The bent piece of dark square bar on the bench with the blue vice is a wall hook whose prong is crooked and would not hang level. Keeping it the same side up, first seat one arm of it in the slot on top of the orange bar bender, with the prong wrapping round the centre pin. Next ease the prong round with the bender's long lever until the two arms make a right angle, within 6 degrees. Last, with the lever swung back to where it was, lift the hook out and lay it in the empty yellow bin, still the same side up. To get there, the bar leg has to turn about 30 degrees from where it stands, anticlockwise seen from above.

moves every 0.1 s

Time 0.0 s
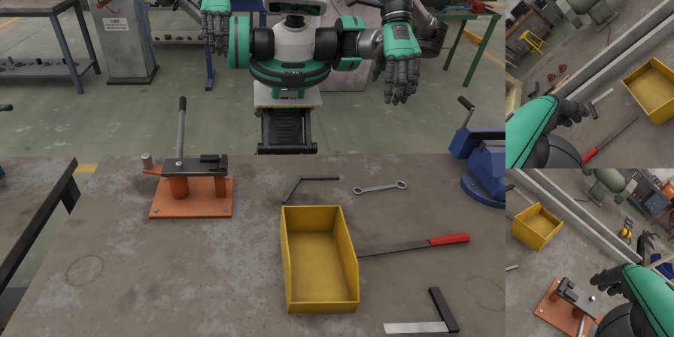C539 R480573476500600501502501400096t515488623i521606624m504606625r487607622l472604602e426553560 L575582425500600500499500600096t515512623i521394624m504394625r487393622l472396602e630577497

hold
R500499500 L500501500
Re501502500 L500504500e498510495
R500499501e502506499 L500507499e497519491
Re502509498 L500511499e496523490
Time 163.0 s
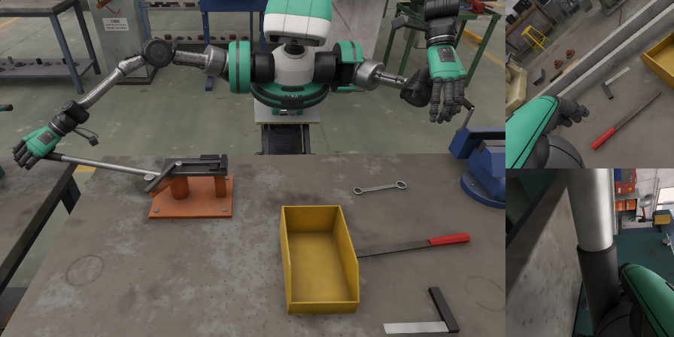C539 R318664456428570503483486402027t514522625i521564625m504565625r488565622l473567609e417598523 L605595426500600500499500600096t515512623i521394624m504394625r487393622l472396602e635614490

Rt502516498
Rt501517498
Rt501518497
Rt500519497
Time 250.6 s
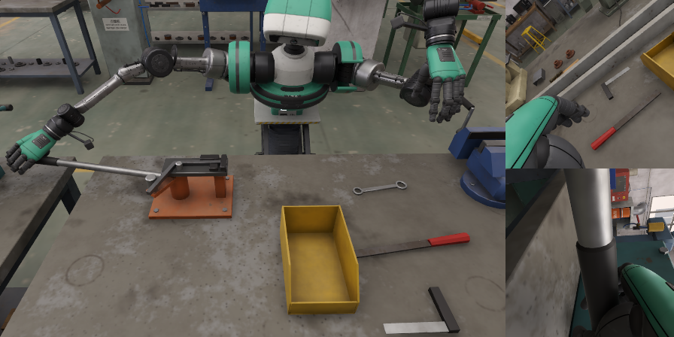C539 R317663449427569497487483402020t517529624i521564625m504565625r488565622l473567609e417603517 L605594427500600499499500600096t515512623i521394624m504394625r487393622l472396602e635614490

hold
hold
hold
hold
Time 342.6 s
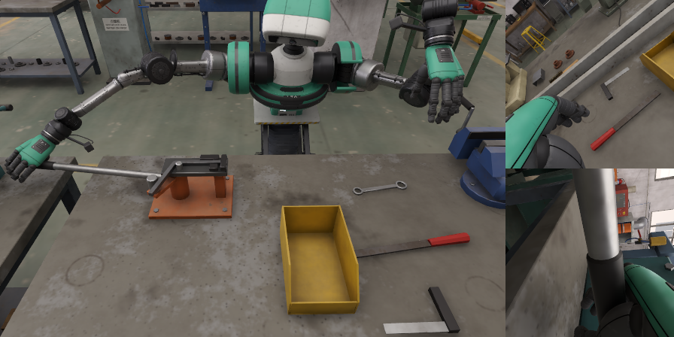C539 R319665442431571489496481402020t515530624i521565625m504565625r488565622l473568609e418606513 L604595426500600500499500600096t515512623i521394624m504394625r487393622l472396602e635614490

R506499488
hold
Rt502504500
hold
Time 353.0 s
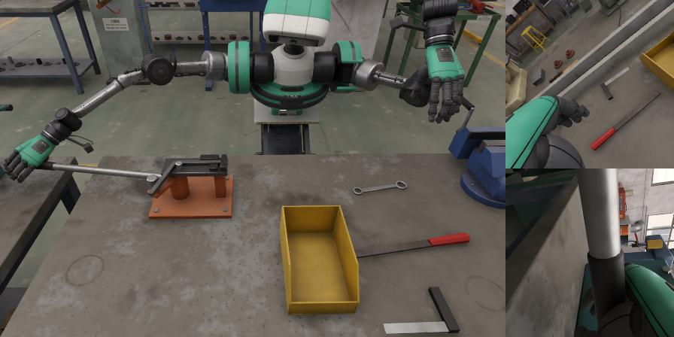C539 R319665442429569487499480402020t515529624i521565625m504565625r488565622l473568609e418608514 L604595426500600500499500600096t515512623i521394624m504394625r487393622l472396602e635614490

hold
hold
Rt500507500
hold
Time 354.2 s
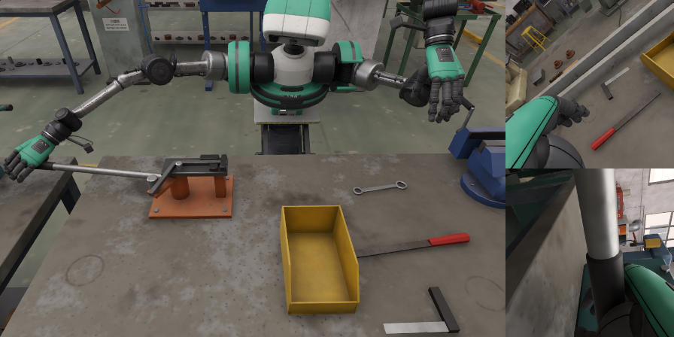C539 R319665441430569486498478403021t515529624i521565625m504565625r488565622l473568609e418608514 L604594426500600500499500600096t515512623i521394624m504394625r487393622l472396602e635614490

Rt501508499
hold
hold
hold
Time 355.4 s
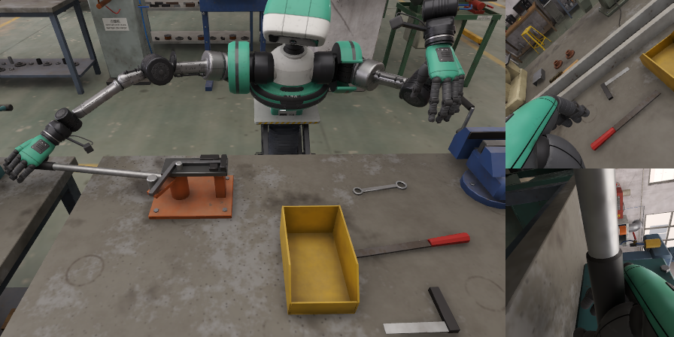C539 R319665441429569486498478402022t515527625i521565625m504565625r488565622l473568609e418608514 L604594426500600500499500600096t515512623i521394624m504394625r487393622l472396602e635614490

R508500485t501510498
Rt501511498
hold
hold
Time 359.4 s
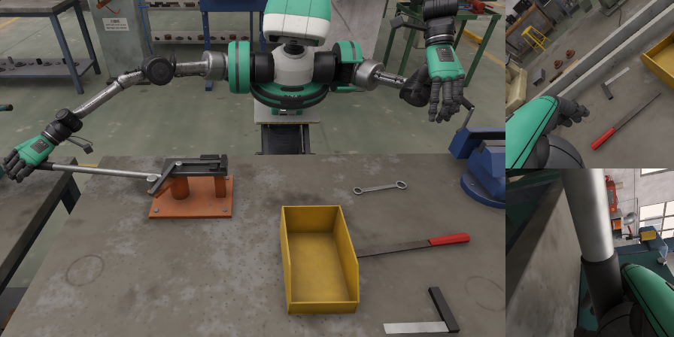C539 R319665441432571485493473404021t515529624i521565625m504565625r488565622l473568609e417609515 L605594427500600499499501600096t515512623i521394624m504394625r487393622l472396602e635614490

hold
hold
hold
hold
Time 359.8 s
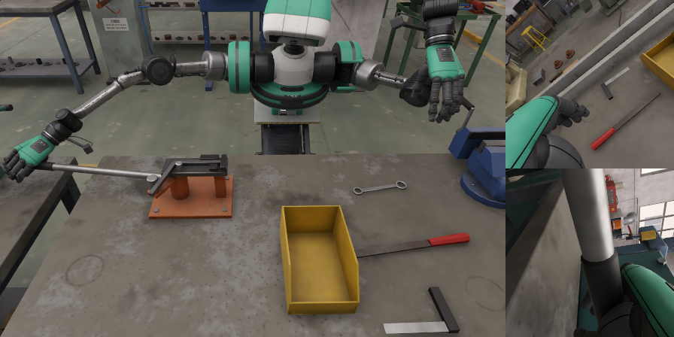C539 R319665441432571485493473404022t515528625i521565625m504565625r488565622l473568609e417609515 L605594426500600500499500600096t515512623i521394624m504394625r487393622l472396602e635614490

hold
hold
Rt501511498
hold
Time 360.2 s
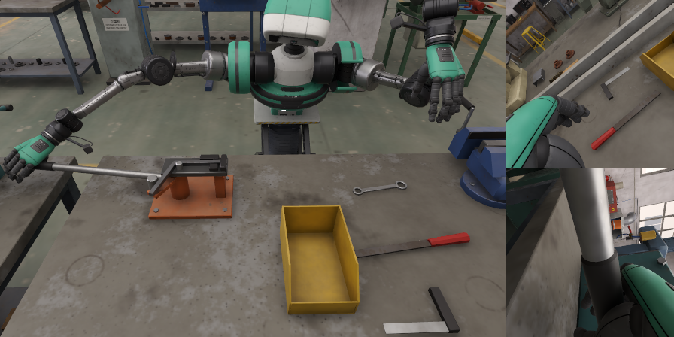C539 R319665441432571485493473404022t515528625i521565625m504565625r488565622l473568609e417609515 L605594426500600500499500600096t515512623i521394624m504394625r487393622l472396602e635614490

hold
hold
hold
hold
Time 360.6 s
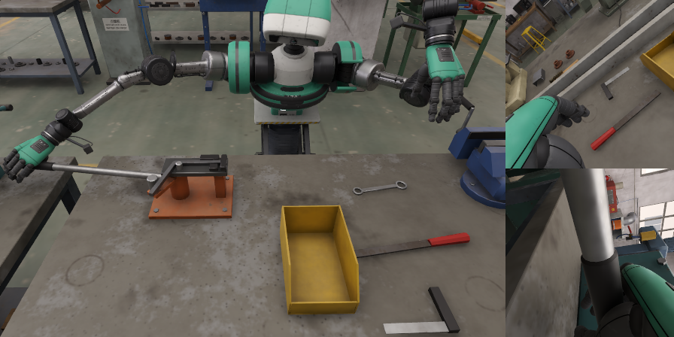C539 R319665441431571485493473404020t515530624i521565625m504565625r488565622l473568609e417609515 L605594426500600500499500600096t515512623i521394624m504394625r487393622l472396602e635614490

R509500484t500509499
hold
hold
Rt500509499
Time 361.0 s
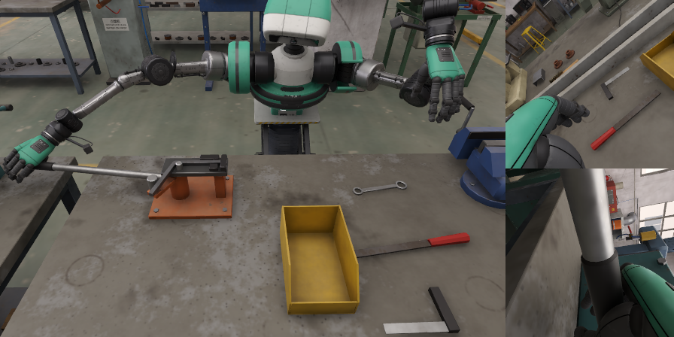C539 R319665441431571485493473404021t515529624i521565625m504565625r488565622l473568609e417609515 L605594427500600499499500600096t515512623i521394624m504394625r487393622l472396602e635614490

hold
hold
hold
Rt501510498
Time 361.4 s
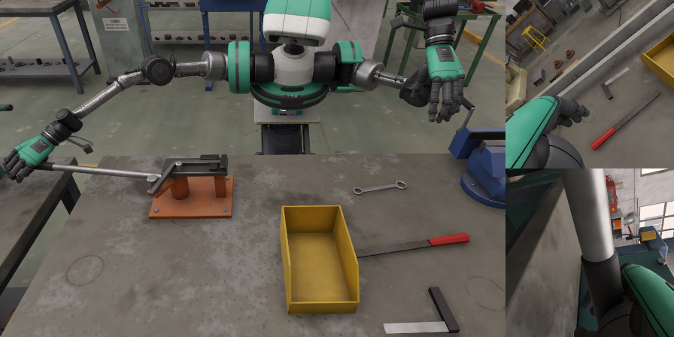C539 R319665441431571485493473404021t515528625i521565625m504565625r488565622l473568609e417609515 L605594426500600500499500600096t515512623i521394624m504394625r487393622l472396602e635614490

hold
hold
hold
Rt501508499
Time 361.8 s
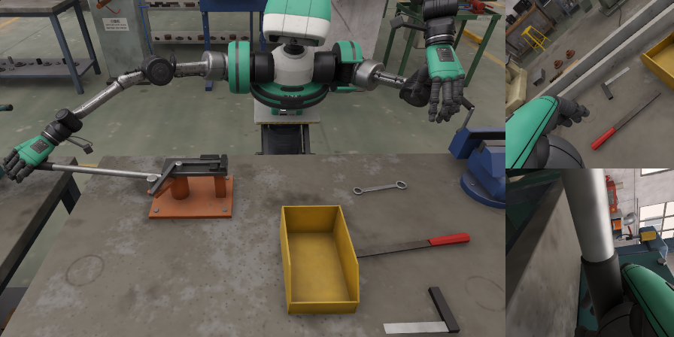C539 R319665441431571485493473404020t515530624i521565625m504565625r488565622l473568609e417609515 L605594426500600500499500600096t515512623i521394624m504394625r487393622l472396602e635614490

hold
hold
hold
hold
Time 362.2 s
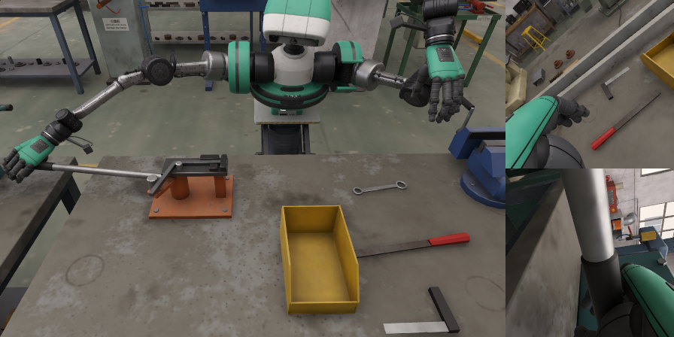C539 R319665441431571485493473404020t515530624i521565625m504565625r488565622l473568609e417609515 L605594426500600500499500600096t515512623i521394624m504394625r487393622l472396602e635614490

Rt500507500
hold
hold
hold
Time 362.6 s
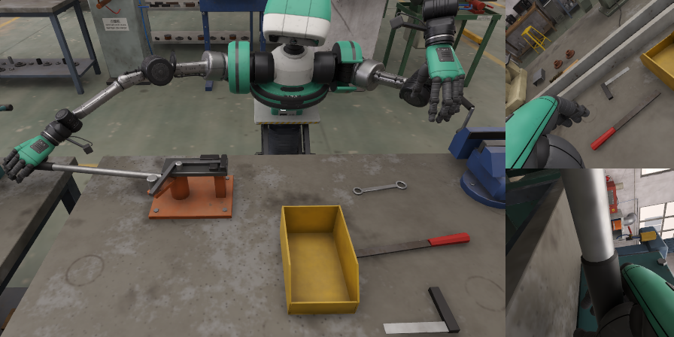C539 R319665441431571485493473404023t515527625i521565625m504565625r488565622l473568609e417609515 L605594426500600500499500600096t515512623i521394624m504394625r487393622l472396602e635614490

Rt501511498
hold
Rt501511498
Rt501510499
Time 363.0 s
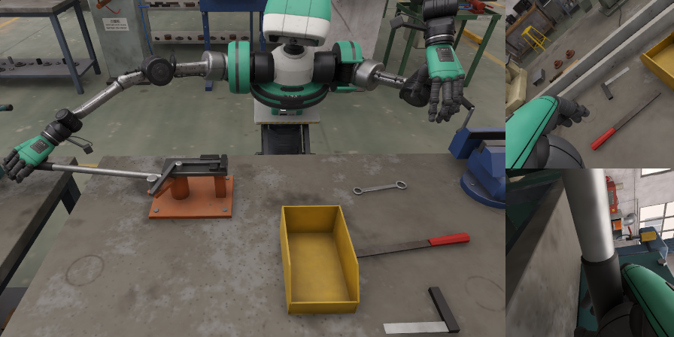C539 R319665441431571485494473404021t515529624i521565625m504565625r488565622l473568609e417609515 L604594426500600500499500600096t515512623i521394624m504394625r487393622l472396602e635614490

hold
hold
hold
hold
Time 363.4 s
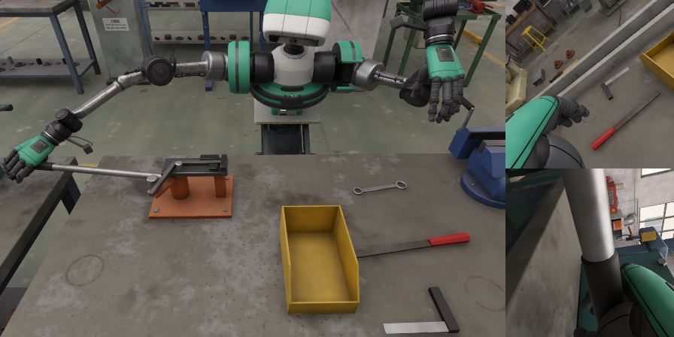C539 R319665441431571485494473404022t515528625i521565625m504565625r488565622l473568609e417609515 L604594426500600500499500600096t515512623i521394624m504394625r487393622l472396602e635614490

hold
hold
hold
Rt501511498
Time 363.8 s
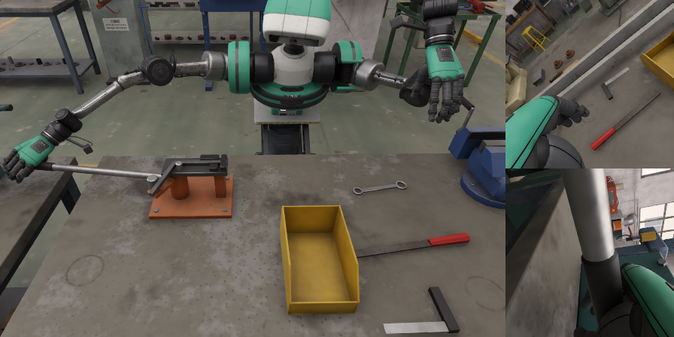C539 R319665441431571484494473404022t515528625i521565625m504565625r488565622l473568609e417609515 L604594426500600500499500600096t515512623i521394624m504394625r487393622l472396602e635614490

hold
hold
hold
hold
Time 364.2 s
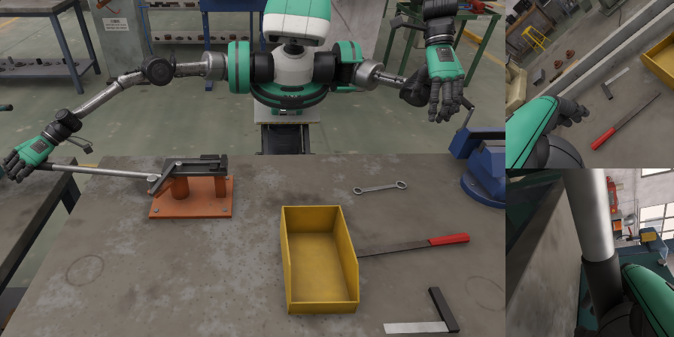C539 R319665441431571484494473404020t515530624i521565625m504565625r488565622l473568609e417609515 L604594426500600500499500600096t515512623i521394624m504394625r487393622l472396602e635614490

hold
hold
Rt500509499
Rt500508499
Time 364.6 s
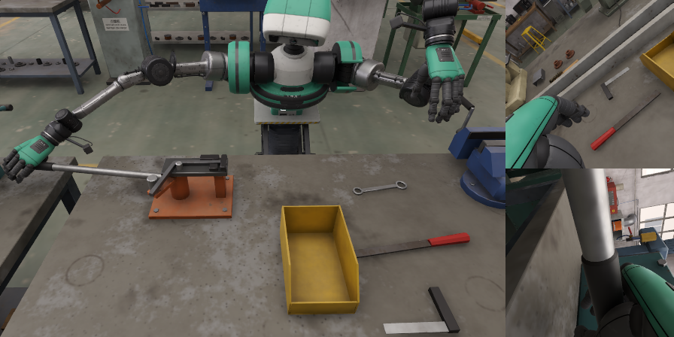C539 R319665441431571484494473404020t515530624i521565625m504565625r488565622l473568609e417609514 L604594426500600500499500600096t515512623i521394624m504394625r487393622l472396602e635614490

hold
hold
hold
hold
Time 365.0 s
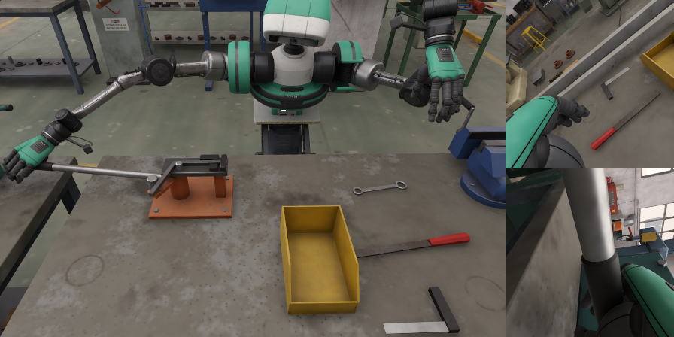C539 R319665441431571484494473404021t515529624i521565625m504565625r488565622l473568609e417609514 L604594426500600500499500600096t515512623i521394624m504394625r487393622l472396602e635614490

hold
hold
Rt501508499
hold
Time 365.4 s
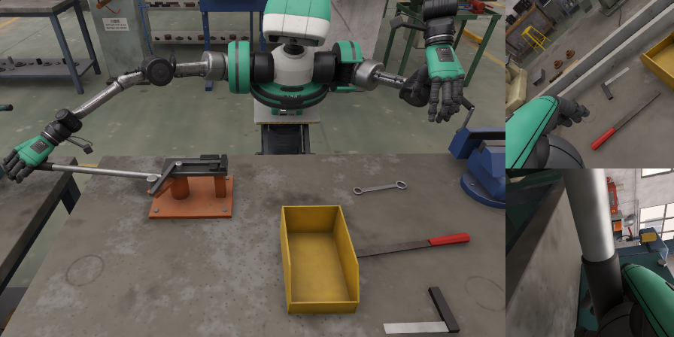C539 R319665440431571484494473404021t515529624i521565625m504565625r488565622l473568609e417609514 L604594426500600500499500600096t515512623i521394624m504394625r487393622l472396602e635614490

hold
hold
hold
hold
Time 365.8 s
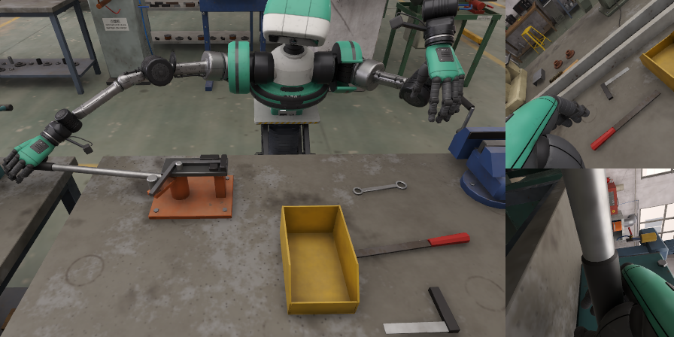C539 R319665440431571484494473404021t515529624i521565625m504565625r488565622l473568609e417609514 L604594426500600500499500600096t515512623i521394624m504394625r487393622l472396602e635614490

hold
hold
hold
Rt501508500
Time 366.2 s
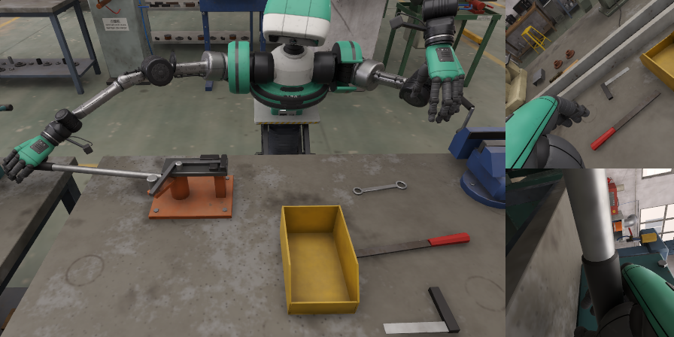C539 R319665440431571484495473404021t515529624i521565625m504565625r488565622l473568609e417609514 L604594426500600500499500600096t515512623i521394624m504394625r487393622l472396602e635614490

hold
hold
Rt501510499
Rt501511498
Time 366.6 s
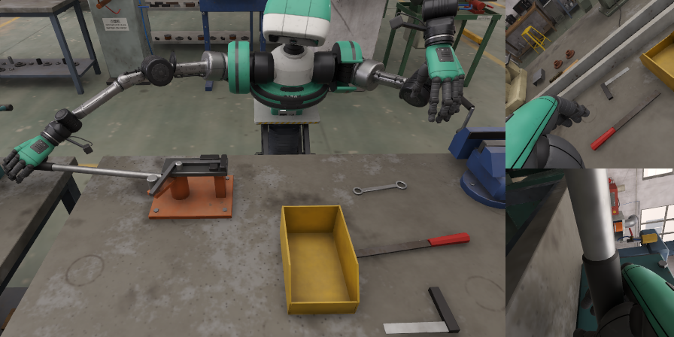C539 R319665440431571485495474404023t515527625i521565625m504565625r488565622l473568609e417609514 L604594426500600500499500600096t515512623i521394624m504394625r487393622l472396602e635614490

hold
Rt501511498
hold
hold
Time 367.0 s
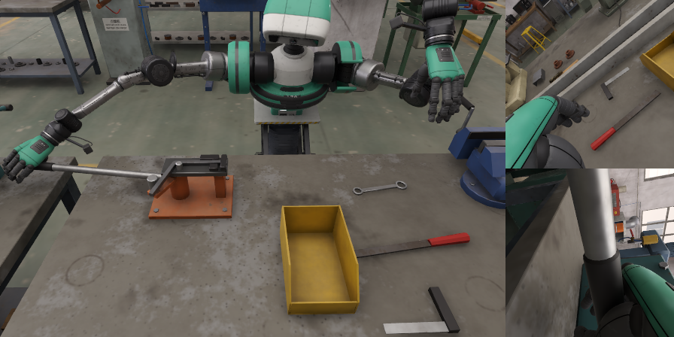C539 R319665440430570485496475403020t515529624i521565625m504565625r488565622l473568609e417609514 L604594426500600500499500600096t515512623i521394624m504394625r487393622l472396602e635614490

hold
hold
hold
Rt501508499
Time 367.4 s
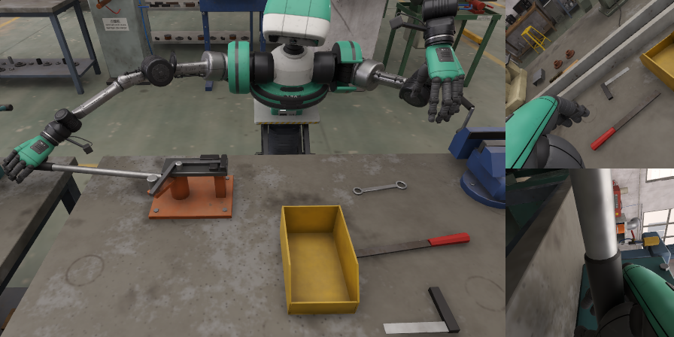C539 R319665440430570485497476403020t515530624i521565625m504565625r488565622l473568609e418609514 L604595426500600500499500600096t515512623i521394624m504394625r487393622l472396602e635614490

hold
hold
hold
hold
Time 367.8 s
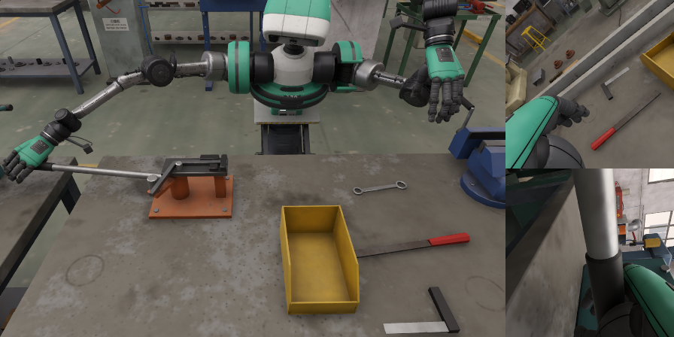C539 R319665440430569486498477403020t515530624i521565625m504565625r488565622l473568609e418609513 L604595426500600500499500600096t515512623i521394624m504394625r487393622l472396602e635614490

Rt500507499
hold
hold
hold
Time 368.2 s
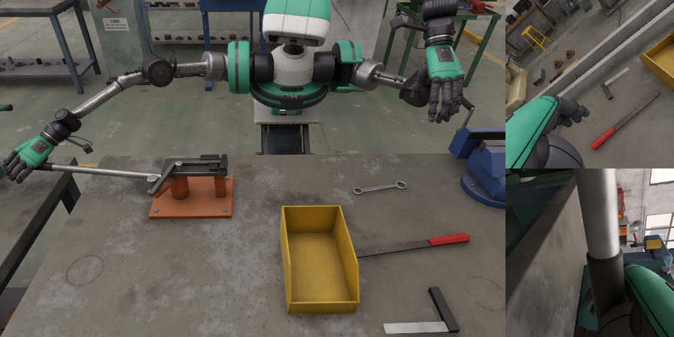C539 R319665440429569486499479402021t515529624i521565625m504565625r488565622l473568609e418609513 L604595426500600500499500600096t515512623i521394624m504394625r487393622l472396602e635614490

hold
hold
hold
Rt500507499
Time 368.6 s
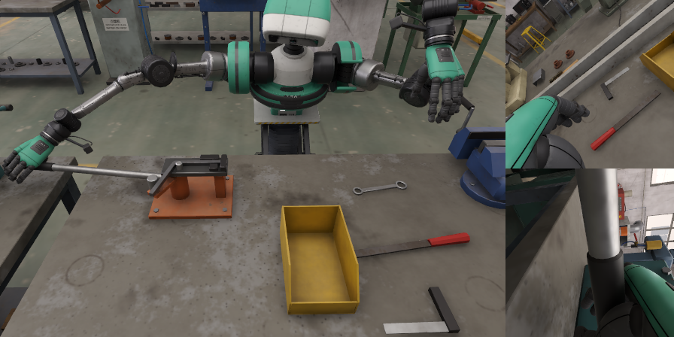C539 R319665440429569486499479402020t515529624i521565625m504565625r488565622l473568609e418609513 L604595426500600500499500600096t515512623i521394624m504394625r487393622l472396602e635614490

hold
hold
hold
Rt501506499
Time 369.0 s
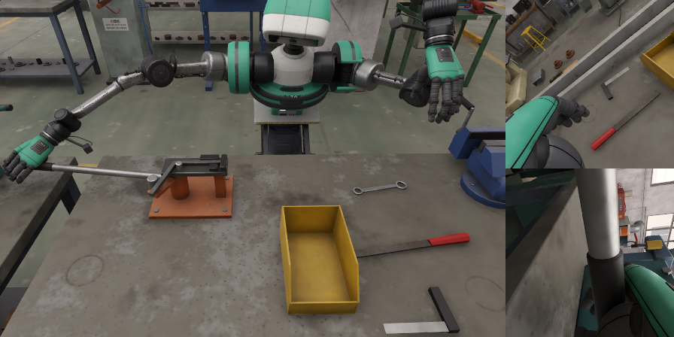C539 R319665440429569486499479402020t515529624i521565625m504565625r488565622l473568609e418609513 L604595426500600500499500600096t515512623i521394624m504394625r487393622l472396602e635614490

hold
hold
hold
R507500488t501507500
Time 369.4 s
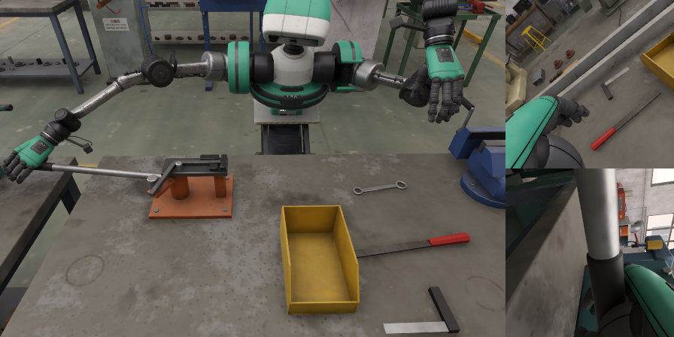C539 R319665440429569486499479402021t515529624i521565625m504565625r488565622l473568609e418609513 L604595426500600500499500600096t515512623i521394624m504394625r487393622l472396602e635614490

hold
Rt501507500
R508500487
hold
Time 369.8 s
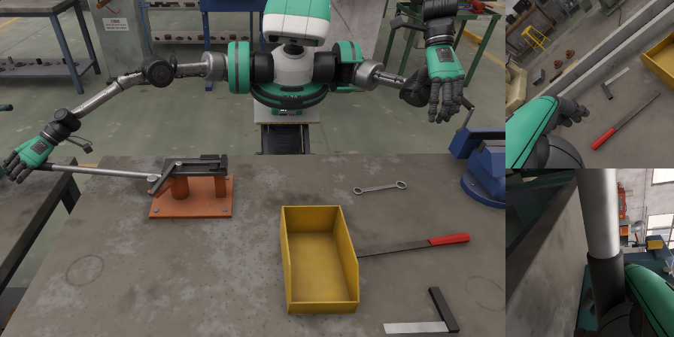C539 R319665440429569487499480402022t515528625i521565625m504565625r488565622l473568609e418609513 L604595426500600500499500600096t515512623i521394624m504394625r487393622l472396602e635614490

Rt501508499
hold
hold
hold
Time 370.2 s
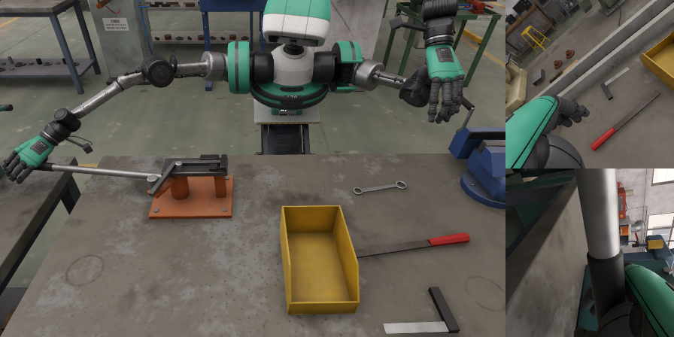C539 R319665441429570487498480402022t515528625i521565625m504565625r488565622l473568609e418609513 L604595426500600500499500600096t515512623i521394624m504394625r487393622l472396602e635614490

hold
hold
Rt502508498
hold
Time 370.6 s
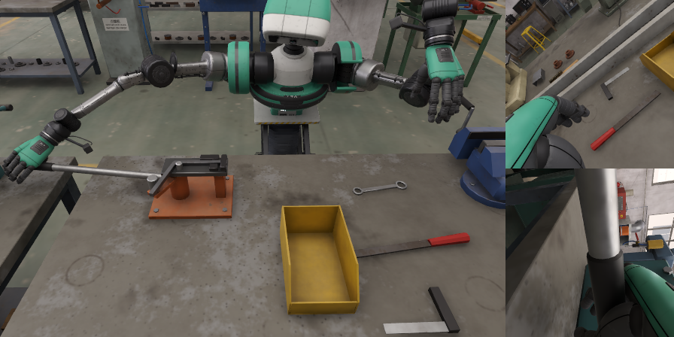C539 R319665440430570487498480402021t515529625i521565625m504565625r488565622l473568609e418609512 L604595426500600500499500600096t515512623i521394624m504394625r487393622l472396602e635614490

hold
hold
Rt501505500
hold
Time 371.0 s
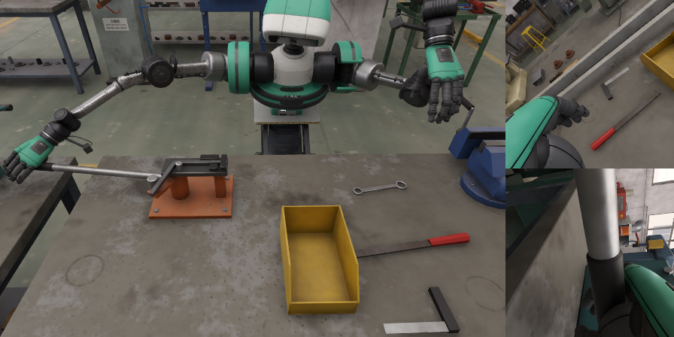C539 R319665440430570487498480402020t515530624i521565625m504565625r488565622l473568609e418609512 L604595426500600500499500600096t515512623i521394624m504394625r487393622l472396602e635614490

hold
hold
hold
hold
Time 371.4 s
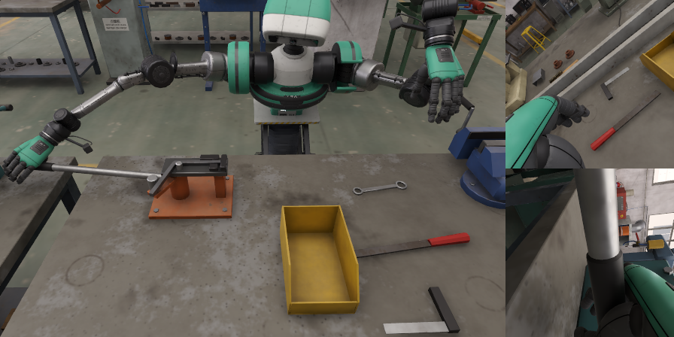C539 R319665440430570487498480402021t515528624i521565625m504565625r488565622l473568609e418609512 L604595426500600500499500600096t515512623i521394624m504394625r487393622l472396602e635614490

hold
hold
R507499487
hold
